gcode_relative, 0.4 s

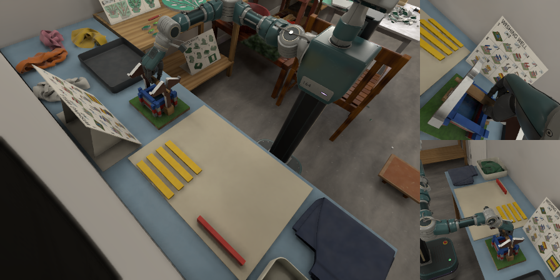R 485 -540 173, 1 -6 -100, 100 1 1, 8, tips 15 31 124, 16 65 125, 6 43 72, -10 40 64, -21 40 58. Base. Camera 902 149 835, -44 -36 -82, -69 72 6

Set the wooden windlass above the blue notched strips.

G91 G1 X0.0 Y-0.7 Z-4.3 A0.0 B0.0 C0.0 S7.1
M100 (thumb) 0.9 -3.4 0.7
